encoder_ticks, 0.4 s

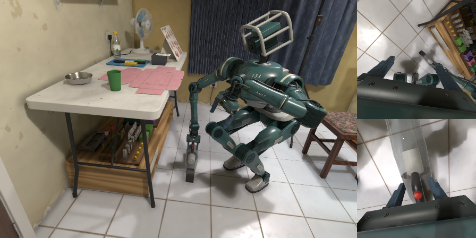R joints 39 47 -118 77 39 -27 18, 236 -335 129, 1 -1 -100, 82 -57 1, 60. L joints 95 53 -78 117 98 -85 64, 424 153 687, 17 -27 -95, -4 -96 26, 110. Torso joints 18. Base. Camera 1035 858 1153, -43 -78 -47, -89 46 4
2496,2582,700,2925,2496,1746,2254,60,3127,2653,1164,3382,3159,1084,2778,110,18,0,0,2048

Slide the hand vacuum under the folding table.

2496,2582,700,2925,2496,1746,2254,9,3127,2653,1164,3382,3159,1084,2778,110,18,0,0,2048
